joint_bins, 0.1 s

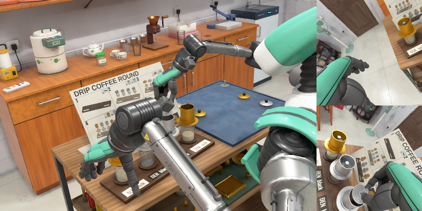R joints 105 28 -74 102 74 -79 41, 515 31 212, 0 0 -100, 83 55 0, 0, tips 17 36 124, 16 59 126, 7 44 67, -10 41 60, -21 40 54. L joints 114 114 -69 124 98 -85 11, 349 447 243, 0 0 -100, -100 1 0, 96, tips 15 12 123, 21 -106 124, 4 -106 125, -13 -107 122, -28 -104 102. Torso joints 199. Base. Camera -84 818 685, 56 -70 -43, -80 -60 -7

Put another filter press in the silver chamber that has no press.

129 131 124 130 128 132 129 0 128 128 128 128 128 128 128 128 128 128 128 128 128 128 128 128 128 128 128 128 128 128 255 128 128 128 128 128 128 128 128 128 128 128 128 128 128 128 128 128 128 128
